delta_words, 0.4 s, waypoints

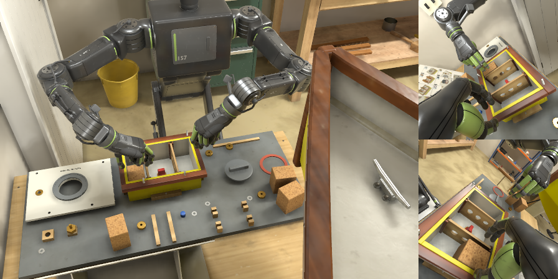R -224 947 857, 0 100 0, 97 0 25, 59, tips 15 9 125, 24 83 125, 6 83 126, -10 41 59, -22 40 54. L -2 904 907, -4 100 1, 96 4 29, 24, tips 15 -28 124, 24 -66 125, 6 -66 125, -10 -40 66, -21 -39 59. Base. Camera 1095, 1 70 71, 100 -1 0

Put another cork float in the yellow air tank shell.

R right 1 up 4 close 1t500501500i500500500m500500499r500499506l500500503 L right 0t500500500i500499500m500500500r500500500l500500500 B500500500
